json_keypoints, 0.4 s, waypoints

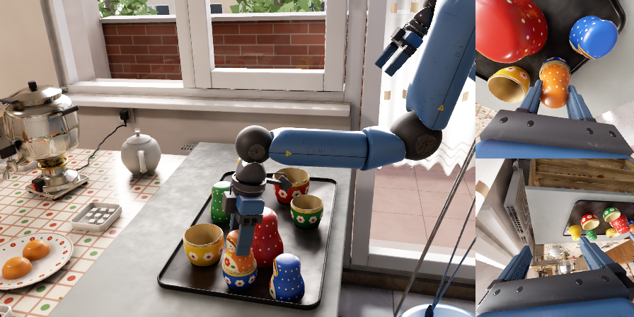R 408 -223 330, 47 39 -79, -64 77 0, 94. L 395 525 117, 11 15 -98, -81 58 0, 48. Base. Camera -122 1113 676, 59 -69 -42, -77 -63 -5
{"right": {"points": [351.3, -270.3, 424.4, 444.3, -267.0, 329.6, 371.3, -179.4, 329.6]}, "left": {"points": [381.5, 507.0, 234.5, 367.8, 545.1, 116.6, 422.8, 505.6, 116.8]}, "base": [0.0, 0.0, 0.000]}

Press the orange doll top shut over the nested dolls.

{"right": {"points": [352.2, -269.2, 425.2, 444.4, -267.2, 329.6, 372.0, -179.2, 329.5]}, "left": {"points": [381.9, 507.9, 227.8, 362.1, 550.6, 109.8, 429.3, 502.2, 110.2]}, "base": [-0.1, 0.2, 0.000]}
